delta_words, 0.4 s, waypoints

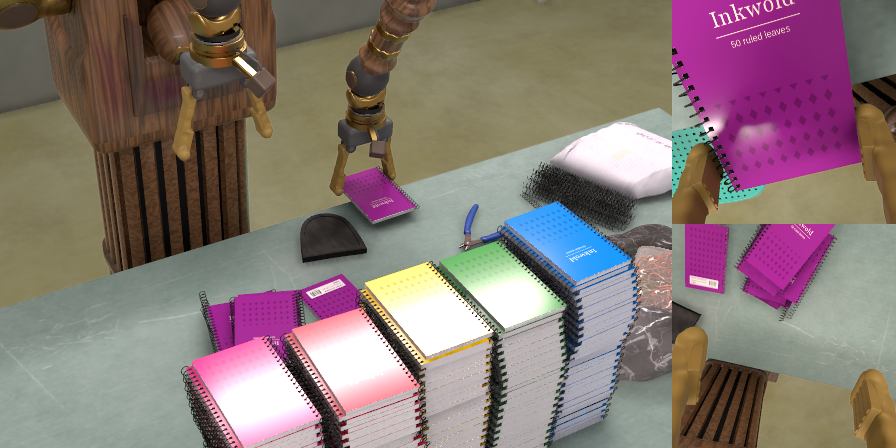R -136 749 1190, 0 100 0, -88 0 -48, 100. L 61 1087 1595, -1 100 0, -88 -1 -47, 92. Camera 1108, 1 60 80, 100 -1 0

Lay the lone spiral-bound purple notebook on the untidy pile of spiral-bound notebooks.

R left 53 near 16 tipaway 0 L left 18 up 49 near 58 cw 2 close 7
